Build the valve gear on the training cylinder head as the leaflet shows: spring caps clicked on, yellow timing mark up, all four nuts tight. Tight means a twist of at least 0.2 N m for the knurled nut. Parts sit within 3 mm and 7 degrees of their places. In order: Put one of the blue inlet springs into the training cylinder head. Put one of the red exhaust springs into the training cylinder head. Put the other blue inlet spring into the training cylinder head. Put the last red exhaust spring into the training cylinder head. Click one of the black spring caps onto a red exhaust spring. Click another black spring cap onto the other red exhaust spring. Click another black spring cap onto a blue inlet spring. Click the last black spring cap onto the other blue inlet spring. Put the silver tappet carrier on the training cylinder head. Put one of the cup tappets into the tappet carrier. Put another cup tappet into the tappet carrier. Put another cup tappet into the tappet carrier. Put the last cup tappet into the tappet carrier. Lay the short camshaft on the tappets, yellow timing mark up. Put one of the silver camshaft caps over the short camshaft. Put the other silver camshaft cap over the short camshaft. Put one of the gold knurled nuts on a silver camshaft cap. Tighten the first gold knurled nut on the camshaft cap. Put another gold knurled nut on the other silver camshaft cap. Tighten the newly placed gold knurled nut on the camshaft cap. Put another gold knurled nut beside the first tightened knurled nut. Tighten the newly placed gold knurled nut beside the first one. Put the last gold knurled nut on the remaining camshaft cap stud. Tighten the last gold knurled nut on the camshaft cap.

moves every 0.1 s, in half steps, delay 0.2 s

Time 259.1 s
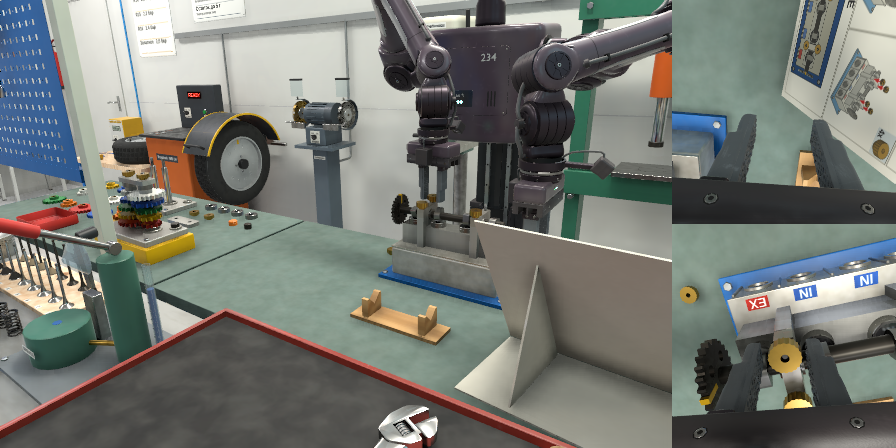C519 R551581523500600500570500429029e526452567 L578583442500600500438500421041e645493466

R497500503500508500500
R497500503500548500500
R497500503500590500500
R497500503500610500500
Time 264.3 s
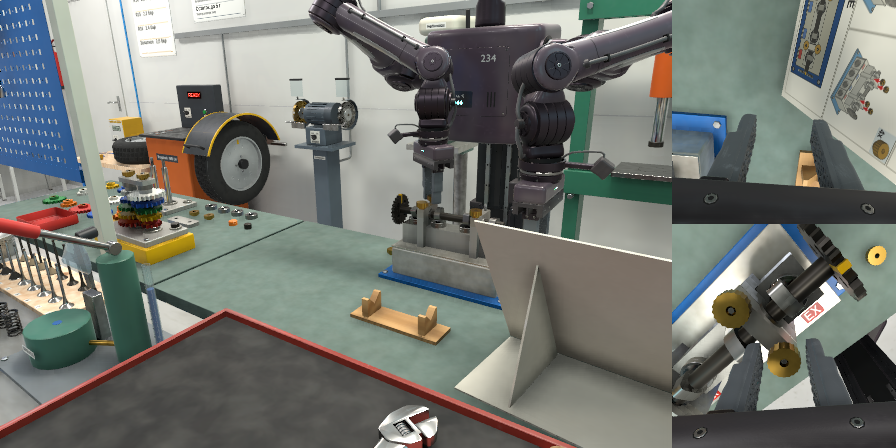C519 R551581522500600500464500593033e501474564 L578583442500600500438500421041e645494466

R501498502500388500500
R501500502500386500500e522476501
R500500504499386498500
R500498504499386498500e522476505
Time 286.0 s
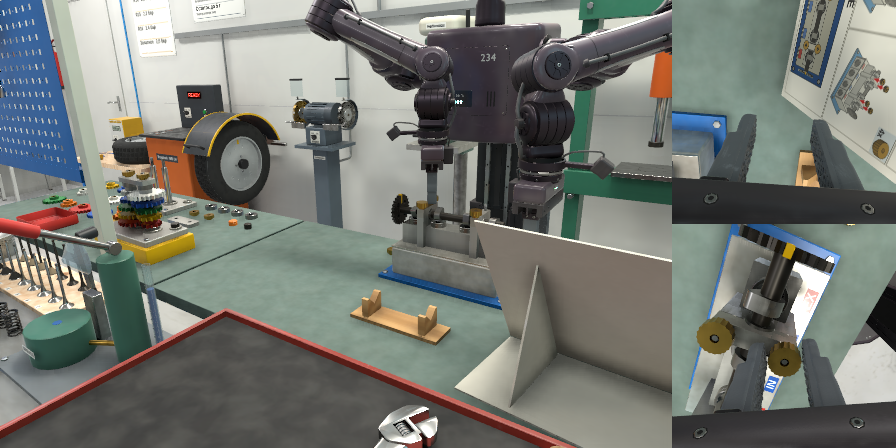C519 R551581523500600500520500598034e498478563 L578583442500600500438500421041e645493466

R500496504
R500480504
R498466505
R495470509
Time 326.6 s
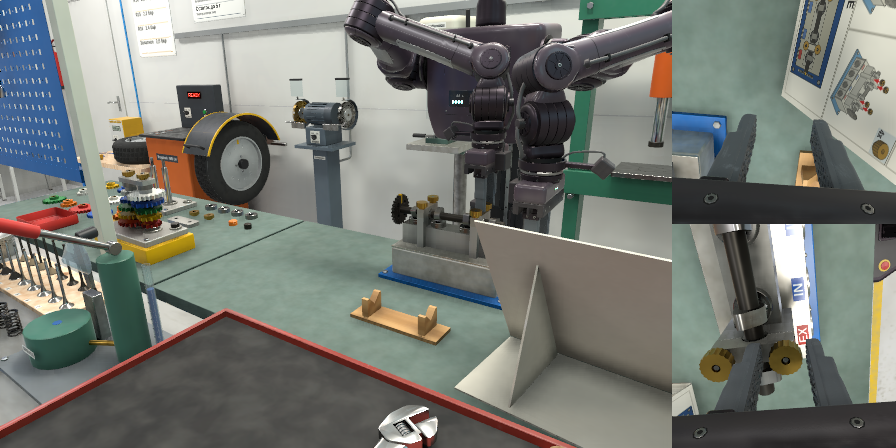C519 R575581503500600500556500583033e520482545 L578583442500600500438500421041e645493466

R500498504500386500500e526468508
R500500504498388501500
R499498503498388501500
R499498503500386500500e531470510
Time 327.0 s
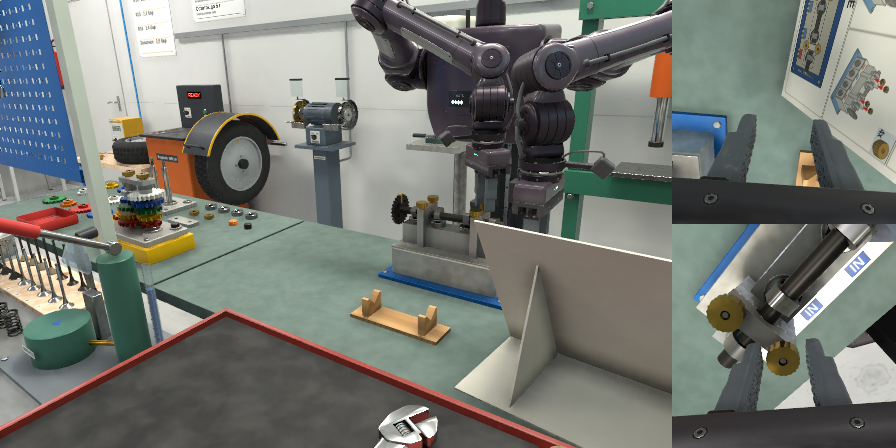C519 R575581503500600500473500596033e525474547 L578583442500600500438500421041e645493466

R500498504500386500500
R499498503500388500500e519484507
R499498503500388500500e507496501
R501498502499386498500e502502499
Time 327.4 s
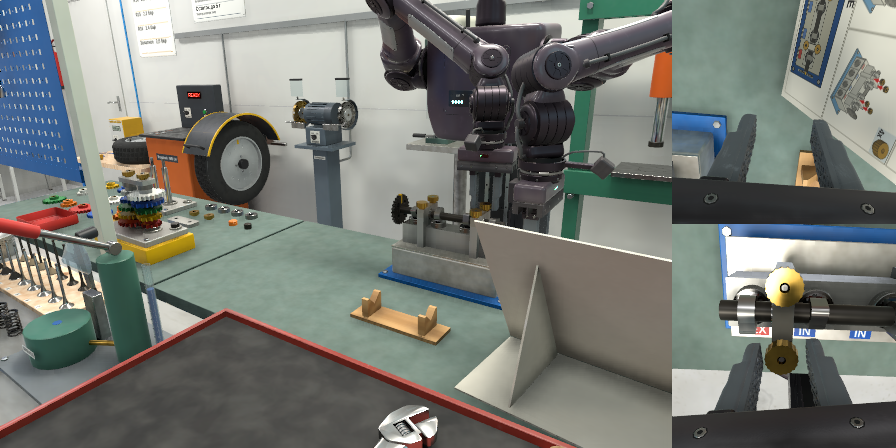C519 R575581503500600500409500542033e532467550 L578583442500600500438500421041e645493466

R499500503497386499500e499502498
R499500503498386501500e498504496
R499498503500386500500e501504497
R500498504500386500500e501504497
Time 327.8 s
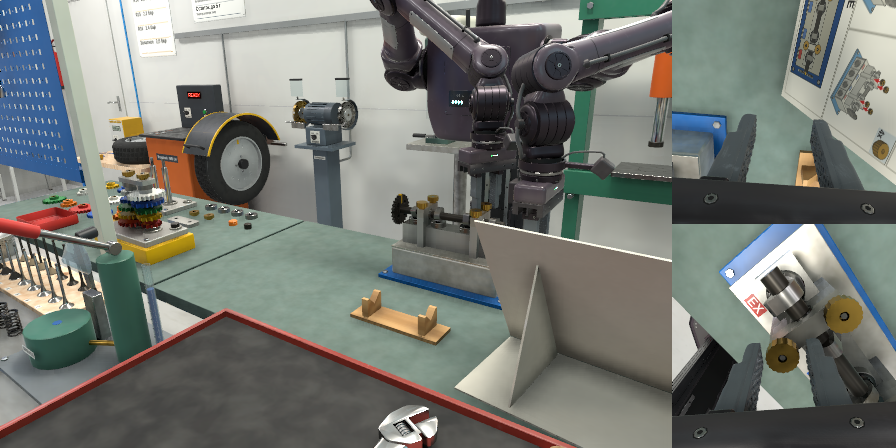C519 R575581503500600500409500458033e533466550 L578583442500600500438500421041e645493466

R499498503498386501500e502502499
R499498503498386501500e501504497
R500498504500386500500e501504497
R500498504500388500500e501504497
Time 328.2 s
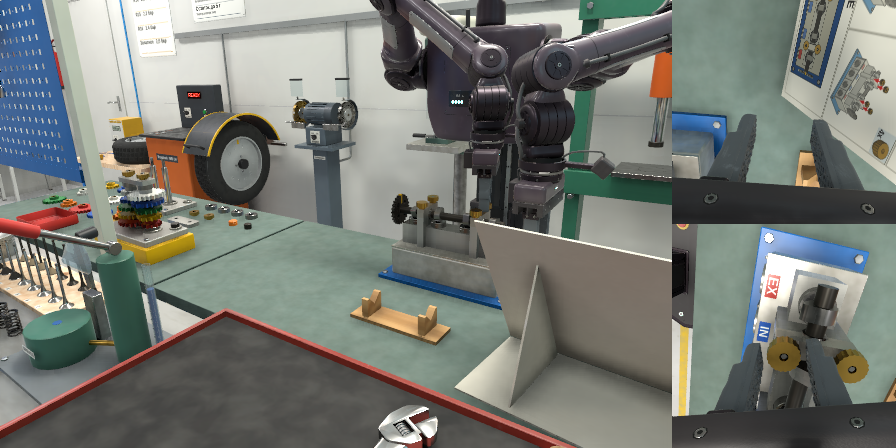C519 R575581503500600500474500403033e533466550 L578583442500600500438500421041e645493466

R499500503500388500500e503502497
R501500502500394500500e500506496
R501498502500434500500e498508495
R499498503500478500500
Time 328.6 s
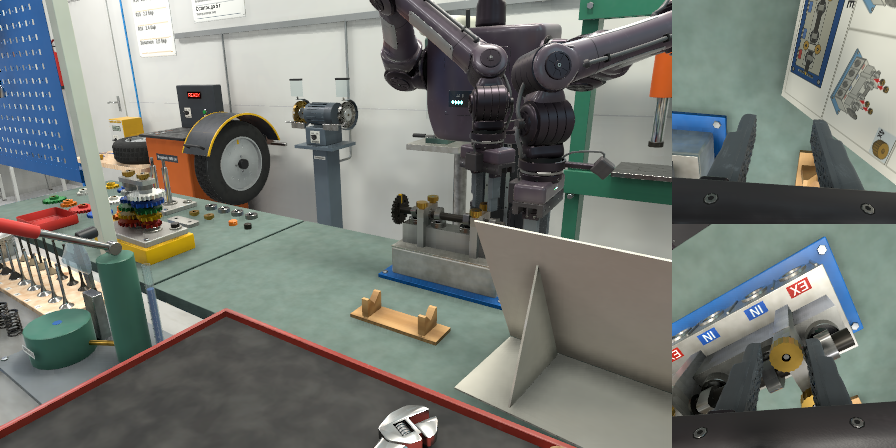C519 R575581504500600500548500412033e533466550 L578583442500600500438500421041e645493466

hold
hold
R500500504498500501467
hold
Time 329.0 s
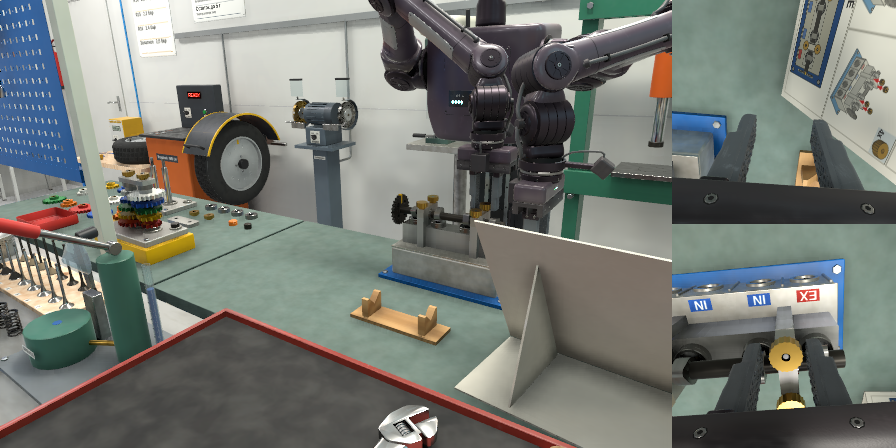C519 R575581503500600500578500438033e532466550 L578583442500600500438500421041e645493466

R502498504500500500500
hold
hold
hold
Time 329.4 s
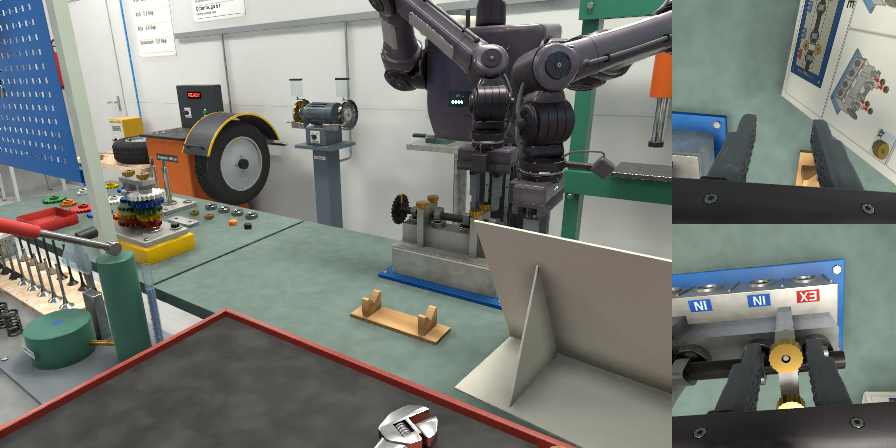C519 R575581503500600500578500438033e532466550 L578583442500600500438500421041e645493466

hold
hold
hold
hold
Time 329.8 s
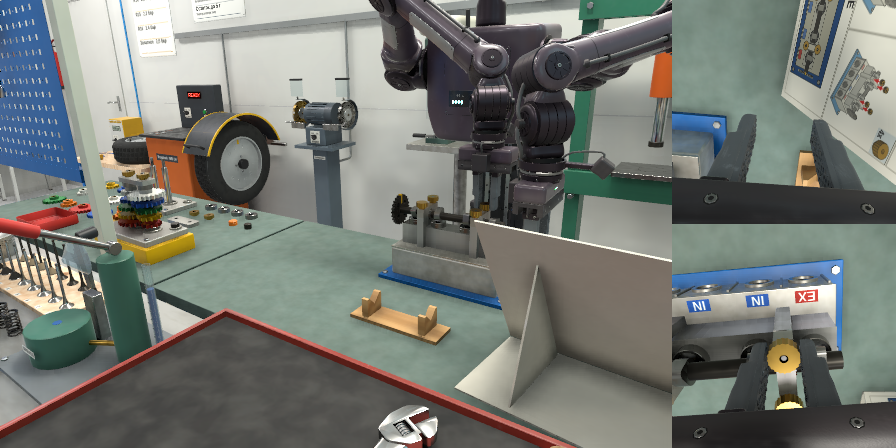C519 R575581503500600500578500438023e532466550 L578583442500600500438500421041e645493466

R498498505500508500500
R498498505500548500500
R498498505500590500500
R497498503500608500500
R497498503500612500500
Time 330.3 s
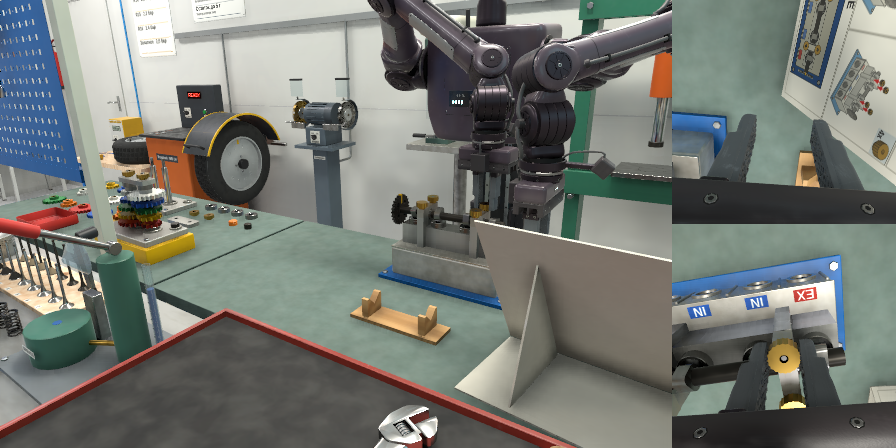C519 R575581503500600500568500427023e531467549 L578583442500600500438500421041e645493466

R497498503500612500500
R497498503500610500500
R497498503499610498500
R497498503499612498500
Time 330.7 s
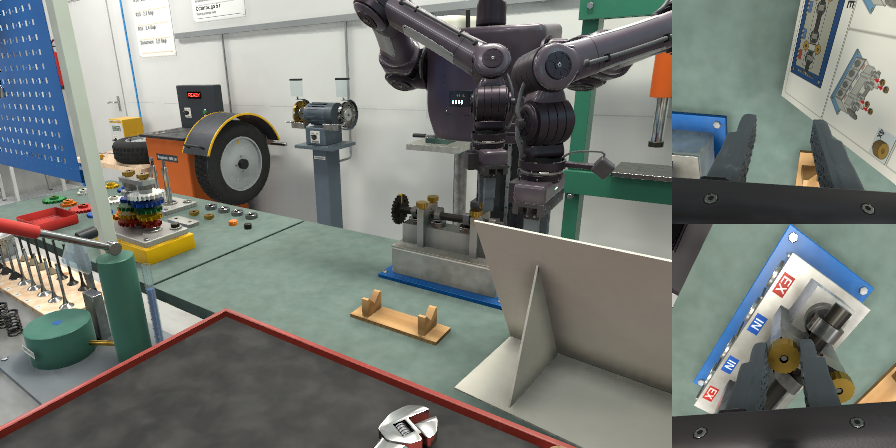C519 R575581503500600500491500400023e525474547 L578583442500600500438500421041e645493466

R497498503500612500500
R497498503502612499500
R497498503501612497500
R497498503500610500500e491520495
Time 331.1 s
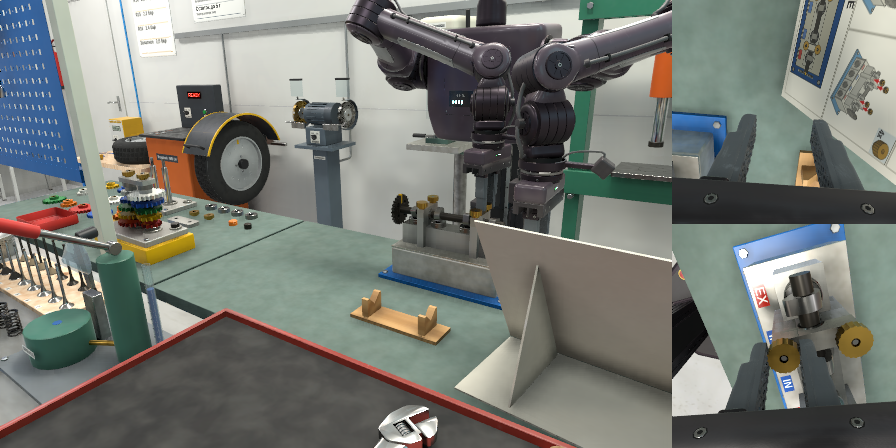C519 R575581503500600499419499441023e520482545 L578583442500600500438500421041e645493466

R497498503500610500500e502500499
R497498503500612500500e504494500
R497498503500612500500e500502500
R495498504500612500500e500502500
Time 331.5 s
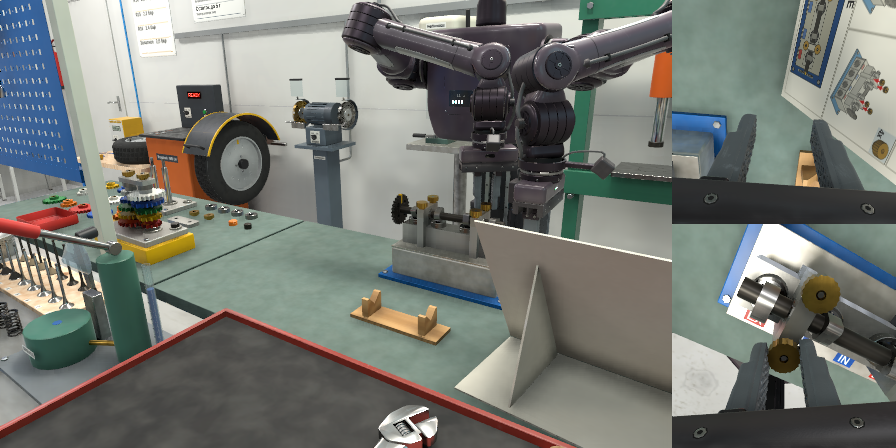C519 R576581503500600500401500511023e518486544 L578583442500600500438500421041e645493466

R495498504500612500500e497504499
R495498504500612500500e502498499
R495498504500614500500e504500498
R498498505502614499500e502500499
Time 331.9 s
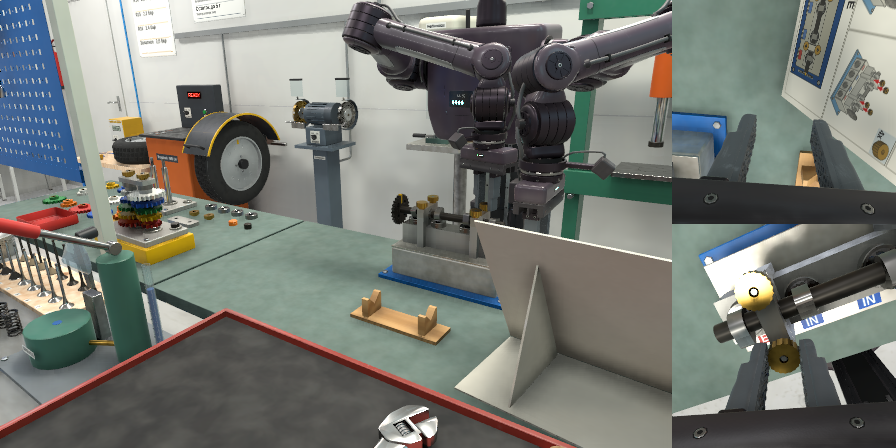C519 R576581503500600500451500587023e518487544 L578583442500600500438500421041e645493466

R500498504501614497500e499506498
R502498504500612500500e504500498
R503498501500614500500e504500498
R503498501500606500500e504494500
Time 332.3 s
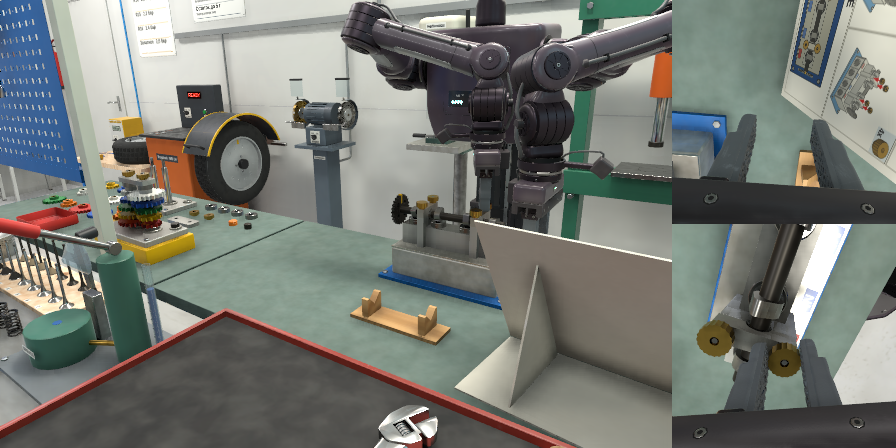C519 R575581504500600500533500594025e518487544 L578583442500600500438500421041e645493466

R498498501500564500500
R496498502500524500500
hold
hold
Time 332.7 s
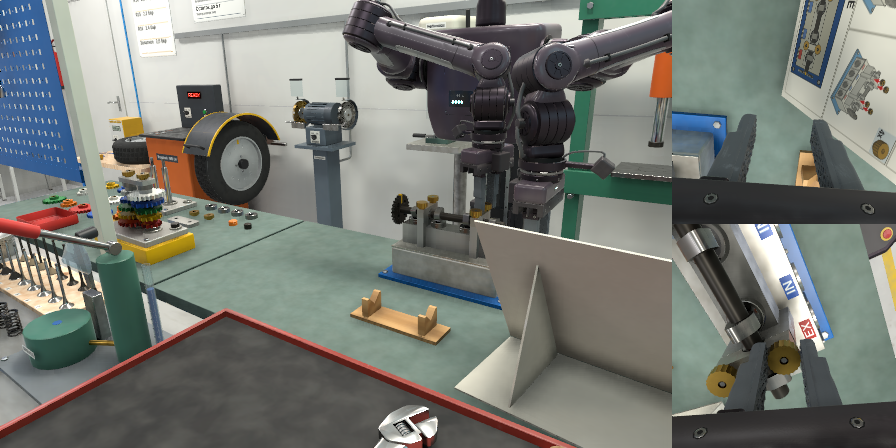C519 R575581504500600500585500552024e518486544 L578583442500600500438500421041e645493466

R498498501498502501518
hold
hold
hold
hold
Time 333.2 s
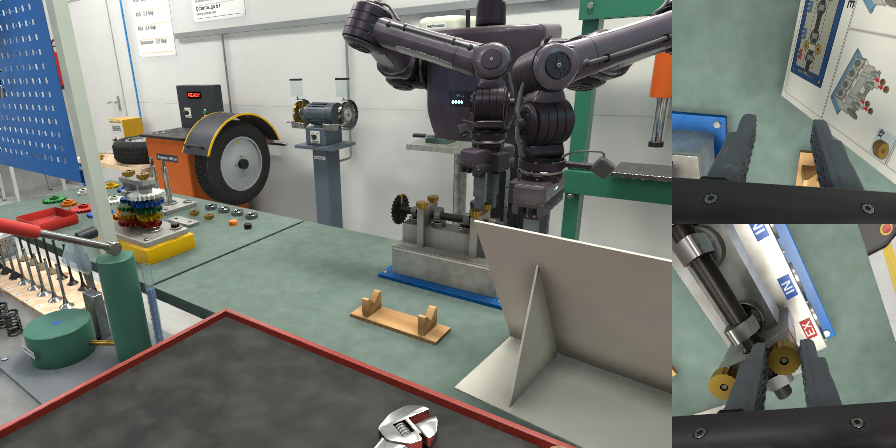C519 R575581504500600500587500550024e518486544 L578583442500600500438500421041e645493466

R500496504
R499484507
R496472511
R489472520e485480516
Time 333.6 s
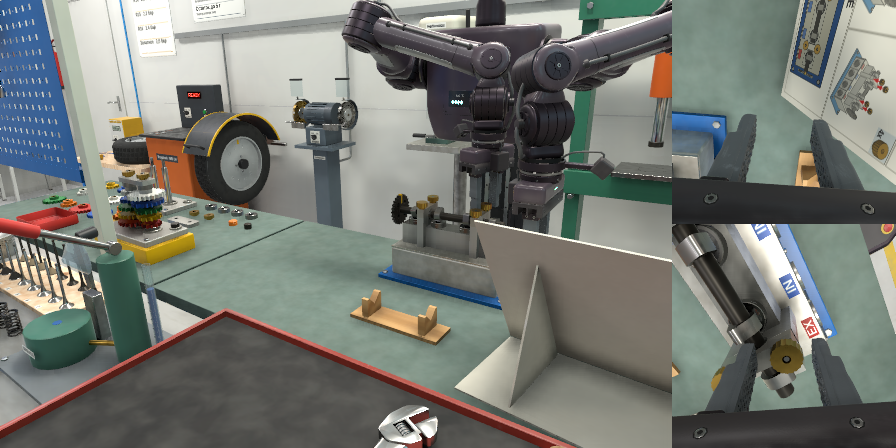C519 R575580503500600500587500549042e518486544 L578583442500600500438500421041e645493466

R480474533e480468524
R469470549e468458536
R461464564e453464547
R454460573e443474554
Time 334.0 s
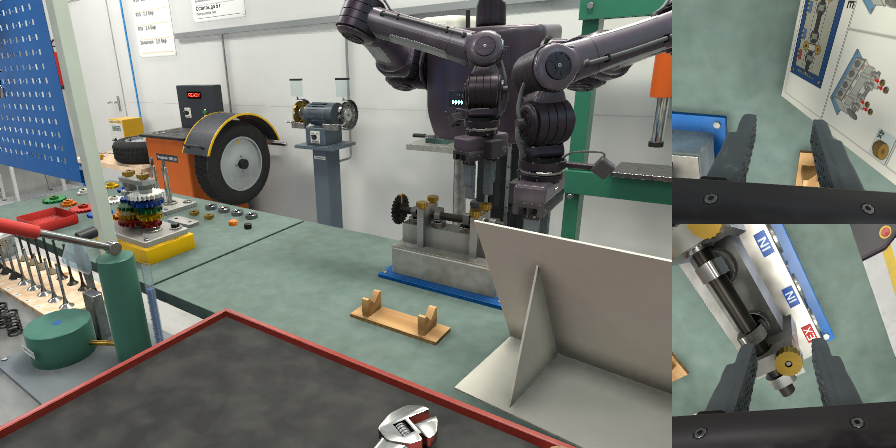C519 R572574508500600499587501549042e515481548 L578583442500600500438500421041e645493466

R453458576e441480560
R454458573e447478563
R458464567e462464572
R466470557e472466565
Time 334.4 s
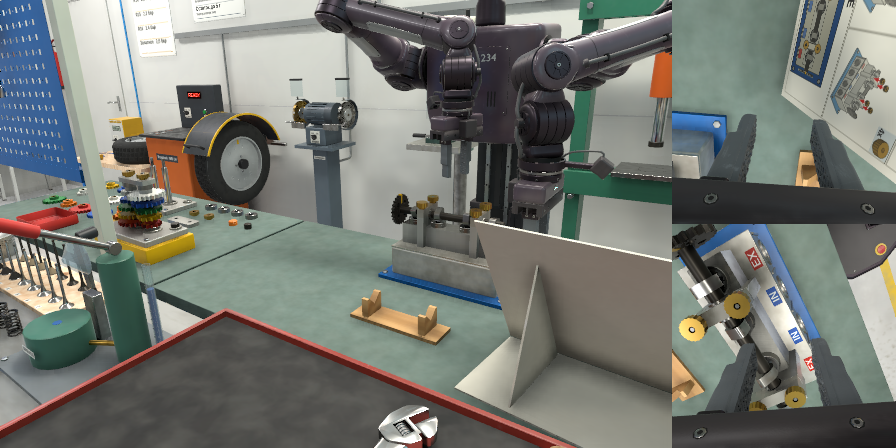C519 R562566524500600499587501549042e504474560 L578583442500600500438500421041e645493466

R474476545e476484548
R487486525502500499500e485496524
hold
hold
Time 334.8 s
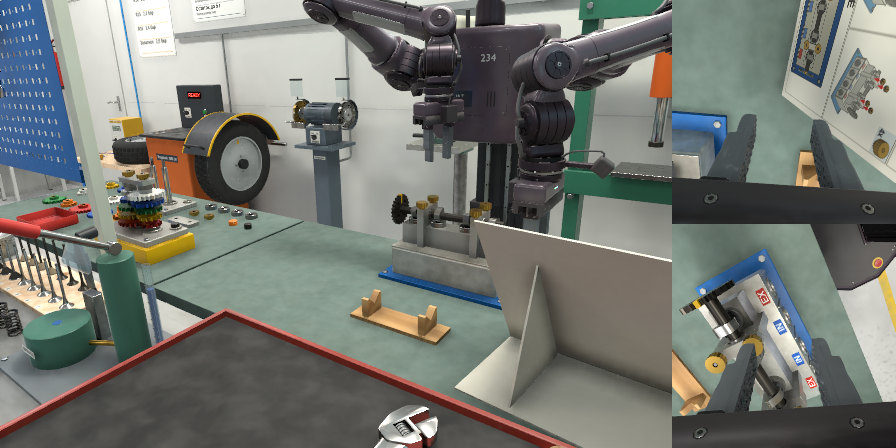C519 R556560535500600499587500549042e497468574 L578582442500600500438500421041e645493466

hold
hold
hold
hold
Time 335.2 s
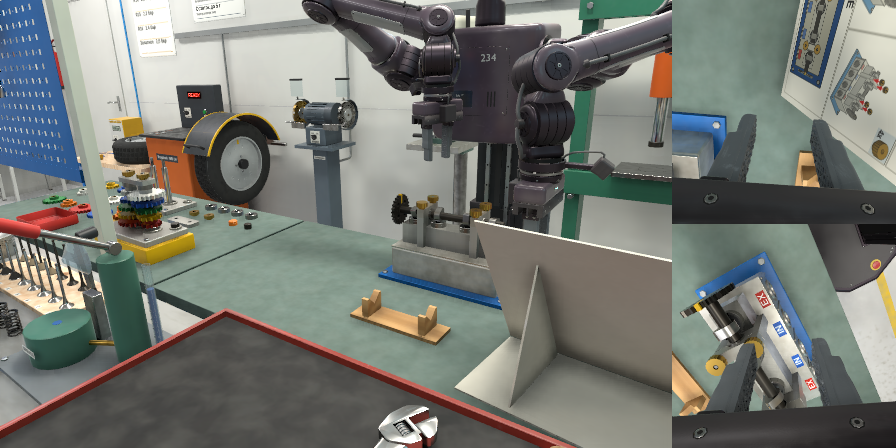C519 R556560535500600500587500549042e496468575 L578583442500600500438500421041e645493466

hold
hold
hold
hold
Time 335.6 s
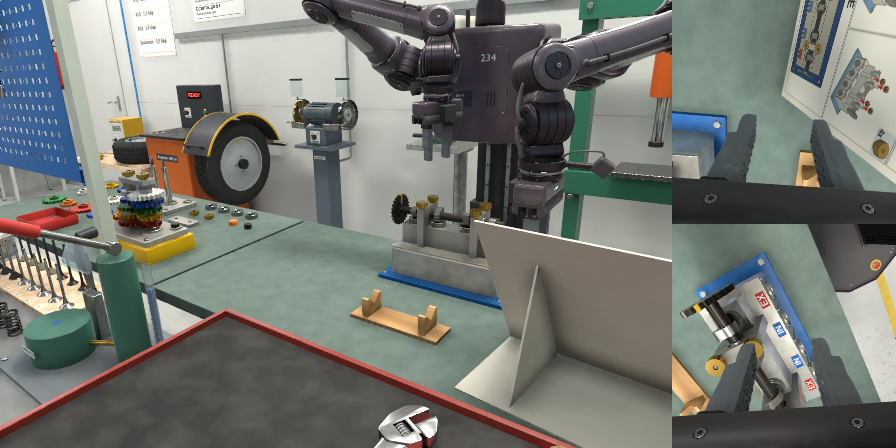C519 R556560535500600500587500549042e496468575 L578583442500600500438500421041e645493466

hold
hold
hold
hold
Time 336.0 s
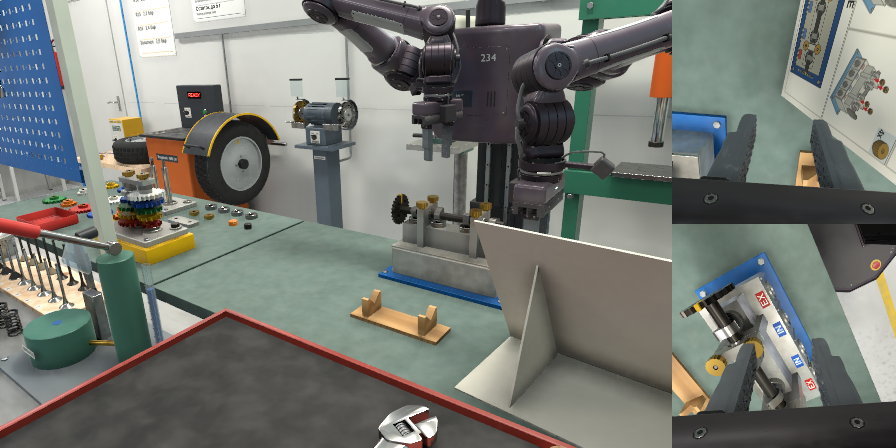C519 R556560535500600500587500549042e496468575 L578583442500600500438500421041e645493466

done
